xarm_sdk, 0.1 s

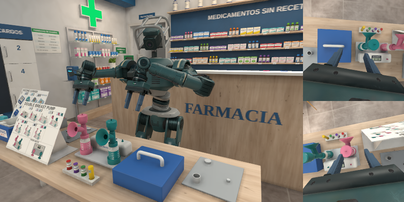R 531 -188 295, 44 3 -90, 6 -100 0, 64. L 509 144 302, 42 -8 -90, -18 -98 0, 64. Base. Camera 1165 629 522, -84 -49 -23, -50 87 -2
right.set_servo_cartesian([530.9, -188.4, 295.1, -179.8, -26.2, 3.5])
right.set_gripper_position(496)
left.set_servo_cartesian([508.5, 144.0, 302.4, 179.7, -25.3, -10.2])
left.set_gripper_position(495)
base.move(0.0, 0.0, 0.0)

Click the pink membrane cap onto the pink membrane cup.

right.set_servo_cartesian([512.9, -228.1, 302.0, -180.0, -25.6, -0.4])
left.set_servo_cartesian([508.7, 143.8, 302.2, 179.8, -25.3, -10.2])
base.move(-0.2, 0.1, 0.0)
